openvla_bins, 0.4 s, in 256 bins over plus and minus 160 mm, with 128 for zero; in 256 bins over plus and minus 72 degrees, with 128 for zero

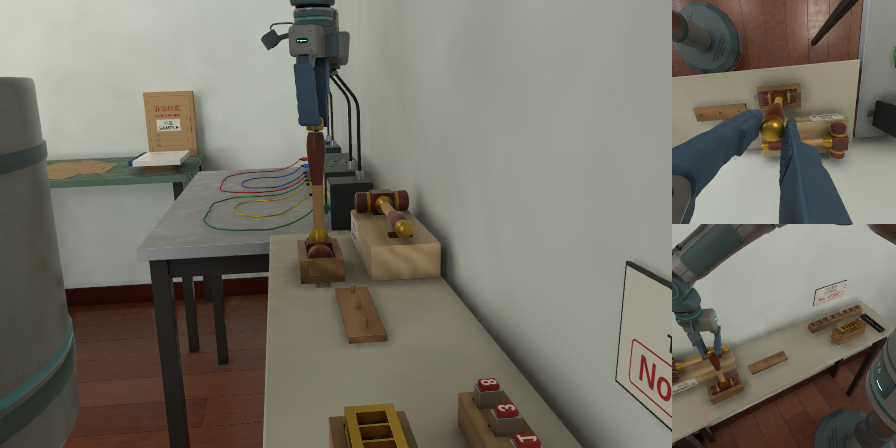R -31 -174 1001, 3 97 24, 28 -24 93, 28. Base. Camera 1155, -3 -97 -24

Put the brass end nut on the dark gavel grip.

134 130 121 131 217 149 56 128 128 128
